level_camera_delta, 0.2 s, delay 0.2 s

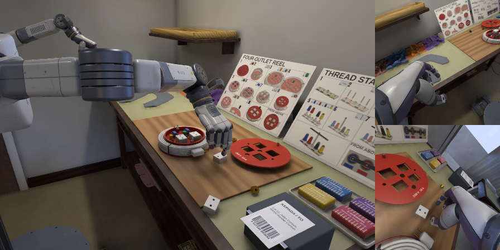R 92 359 664, 0 100 0, 64 0 -77, 20, tips 15 22 124, 15 72 125, 6 43 74, -10 40 66, -21 39 59. L -480 195 1263, 10 93 -36, -95 -2 -32, 27, tips 15 -14 124, 21 -77 125, 6 -34 76, -9 -32 67, -20 -34 61. Base. Camera 1225, 0 39 92, 100 0 0

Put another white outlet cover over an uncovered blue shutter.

R507511513500501500503t500498500i500502500m500500500r500500499l499500500 L500500500500500500499t500500500i500500500m500500500r500500501l501500501 B500500500
